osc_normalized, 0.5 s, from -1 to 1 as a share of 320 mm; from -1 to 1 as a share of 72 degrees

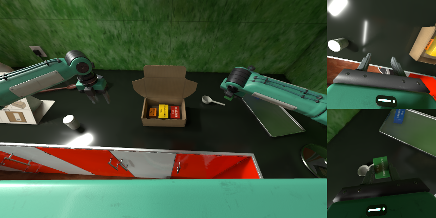R 613 -374 167, 43 -37 -82, -66 -75 -1, 41. L 546 308 189, 0 0 -100, 0 -100 0, 60. Base. Head 0 52. Camera 131 0 652, 61 0 -79, -1 -100 0

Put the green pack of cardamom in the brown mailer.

[-0.187, 0.396, -0.012, -0.005, 0.000, 0.181, 0.30, 0.000, 0.000, 0.000, 0.000, 0.000, 0.000, -0.09, 0.000, 0.000, 0.000, 0.000, 0.000]
